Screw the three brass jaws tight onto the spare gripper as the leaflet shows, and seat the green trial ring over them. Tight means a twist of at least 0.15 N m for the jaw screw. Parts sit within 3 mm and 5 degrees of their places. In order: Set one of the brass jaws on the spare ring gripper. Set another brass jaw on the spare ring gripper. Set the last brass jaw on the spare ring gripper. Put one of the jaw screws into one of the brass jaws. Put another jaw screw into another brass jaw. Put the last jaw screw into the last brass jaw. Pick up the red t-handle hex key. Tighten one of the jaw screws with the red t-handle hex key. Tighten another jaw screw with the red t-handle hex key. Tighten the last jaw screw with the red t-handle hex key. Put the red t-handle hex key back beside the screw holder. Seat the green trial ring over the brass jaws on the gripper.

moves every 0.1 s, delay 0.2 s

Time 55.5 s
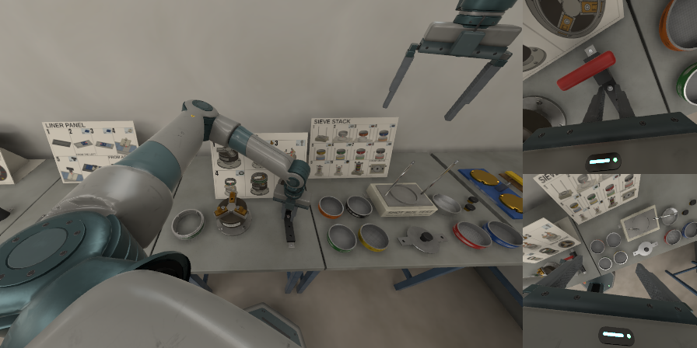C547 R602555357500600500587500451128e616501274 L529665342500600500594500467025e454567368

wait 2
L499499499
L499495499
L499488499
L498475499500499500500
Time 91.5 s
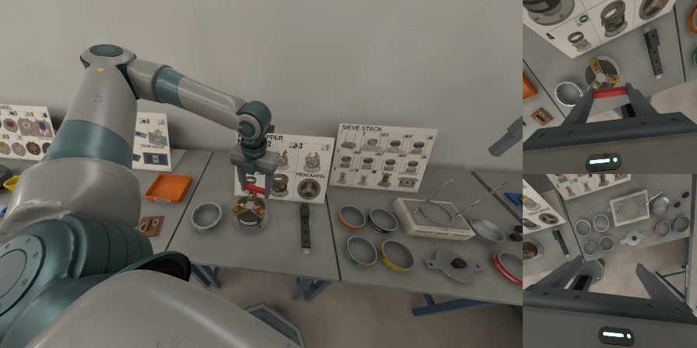C547 R631555307500600500587500451128e648503225 L496619341500600500583501444074e416533361

L501501499500575500500e501503501
L501501499500575500500
L501501499500575500500
L501501499500575499500e500503500
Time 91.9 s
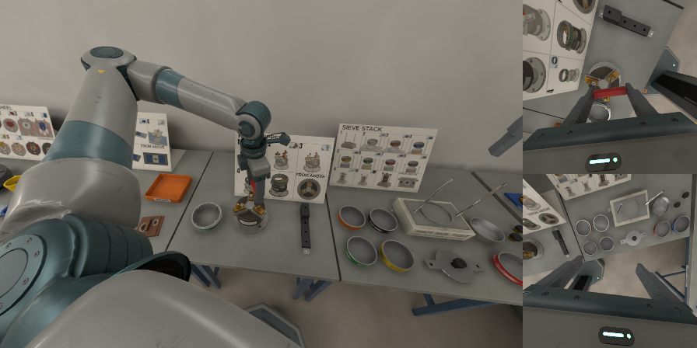C547 R631555307500600500587500451128e648503225 L496619341499600500514500401074e416534362

L500501499499575499500
L500501499499575499500
L501501499499575499500e500503500
L501501498500575499500
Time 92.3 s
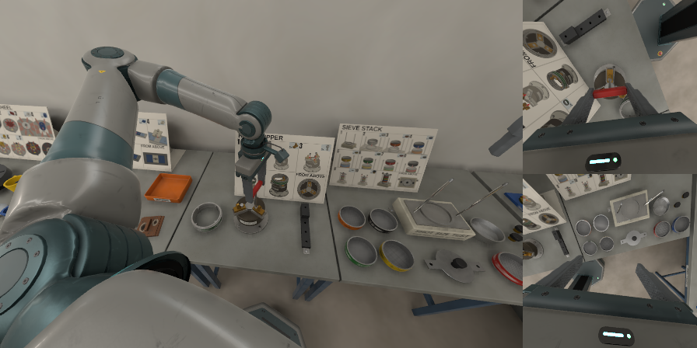C547 R631555307500600500587500451128e648503224 L496619341499600500428500430074e416534362

L501501498500575499500
L501501498500575499500
L500501498500575499500e500505500
L500501498500575500500
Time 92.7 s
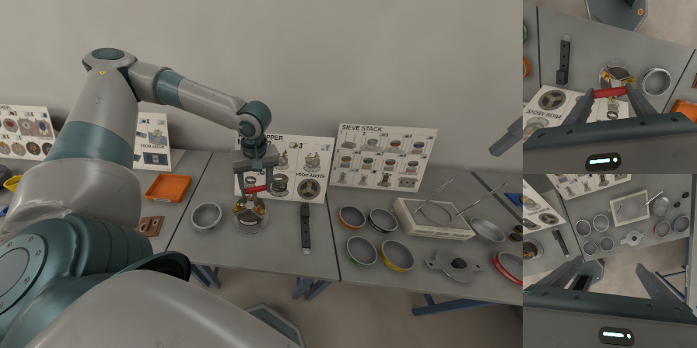C547 R631555307500600500587500451128e648503224 L496619341499600500400499496074e416535362

L500501498500575500500
L500501498499575500500e501501500
L500501498499575500500
L500501498499571500500
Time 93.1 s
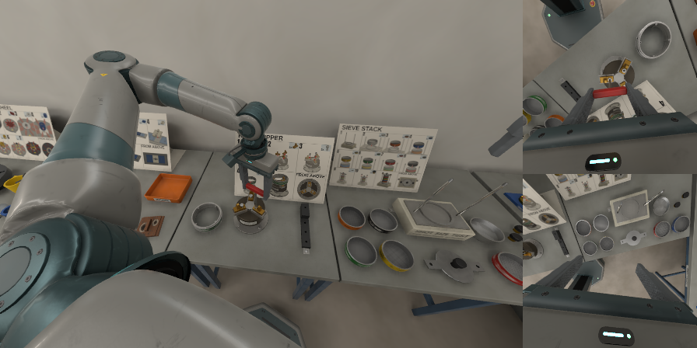C547 R631555307500600500587500451128e648503224 L497619341499600501430499571074e416536362

L500501498500551499500
L500501498500529499500
hold
hold
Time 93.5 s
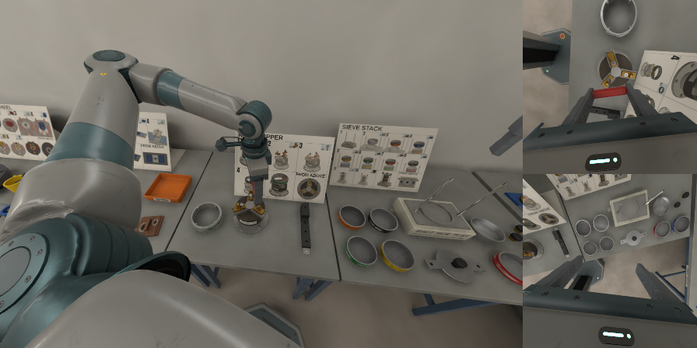C547 R631555307500600500587500451128e648503225 L497619341500600501487499599074e416536362

hold
L500501499
hold
L500499499499497499500
L500494499499492499500
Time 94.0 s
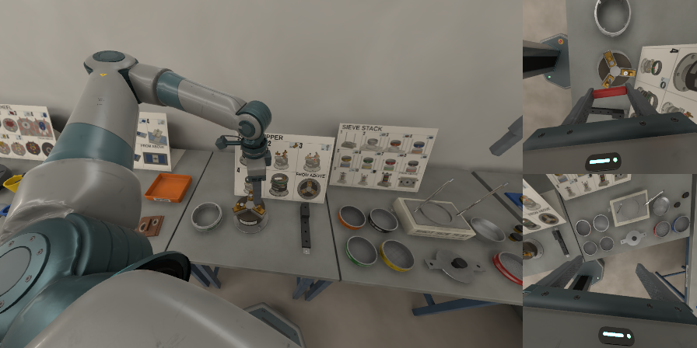C547 R631555307500600500587500451128e648503225 L496619341500600500489499599074e416536362

L500492499499477499500
L500492498500458500500e502493500
L500495498500441500500e502494500
L500498499500432500500e503494500
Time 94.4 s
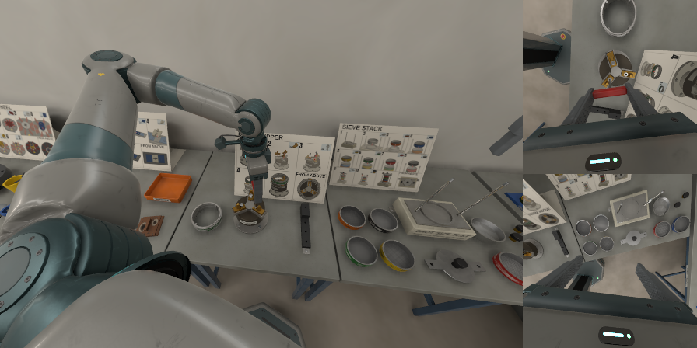C547 R630555307500600500587500451128e648503224 L497617341500600500460500592074e415535361

L500500499500429500500
L500500500500428500500
L499499500500428500500e502498500
L499499500500428500500
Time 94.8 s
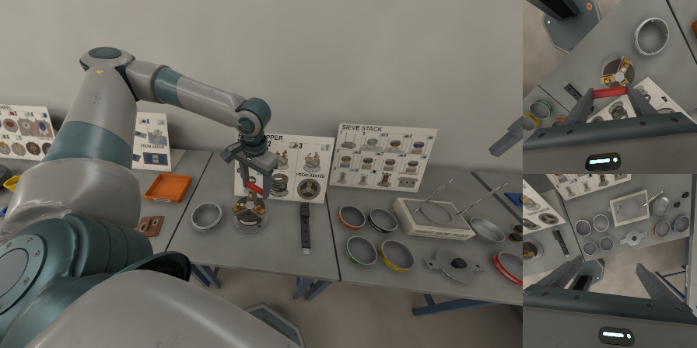C547 R631555307500600500587500451128e648503224 L497617341500600500407500536074e416534361

L499499499500428500500
L499499499500427500500e502497500
L499499499500427500500
L499499499500427500500
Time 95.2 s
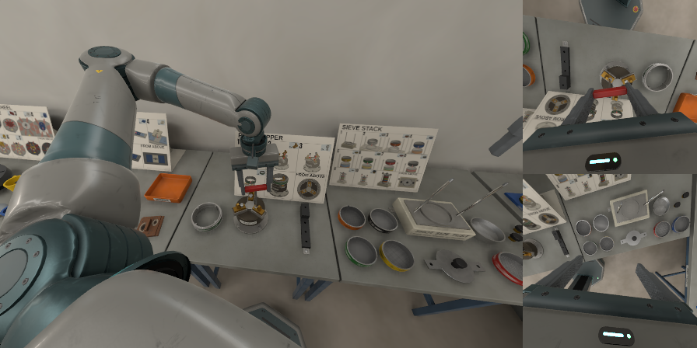C547 R630555307500600500587500451128e648503224 L497617341500600500410500456074e415534361

L499499499500428500500e502496500
L499499499500428500500
L499499499500427500500
L499499498500427500500e503496500
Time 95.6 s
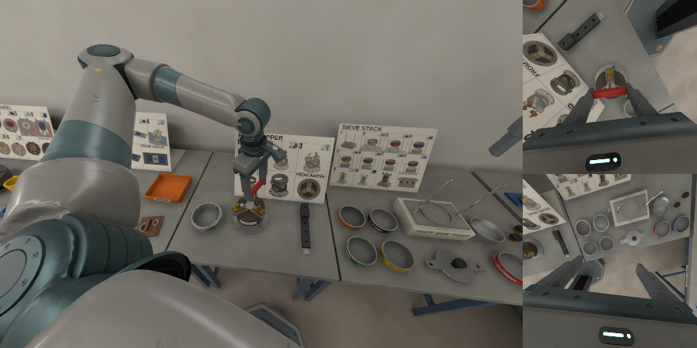C547 R631555307500600500587500451128e648503224 L496617341500600500461500408074e416532361

L499499498500427500500
L500499498500428500500
L500499498500427500500e501498501
L500499499500427499500
